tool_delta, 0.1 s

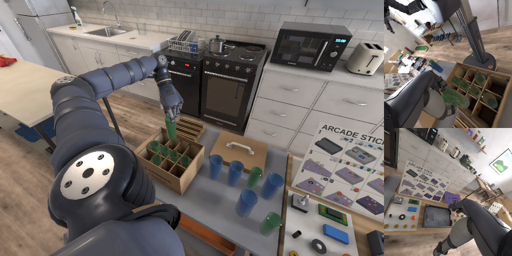R 452 204 -26, 0 100 0, 81 0 58, 96, tips 15 -12 123, 21 106 124, 4 106 125, -13 107 122, -28 104 102. L -92 425 529, 0 100 0, -49 0 87, 23, tips 14 -21 124, 15 -72 125, 7 -45 63, -10 -43 56, -22 -41 51. Base. Head 54 42. Camera 1474, 0 67 74, 100 0 0

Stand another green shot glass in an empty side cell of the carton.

R500500500 L500500499500500500485t501485497i503515497m500500500r500501500l500500500 B500500500 E500500
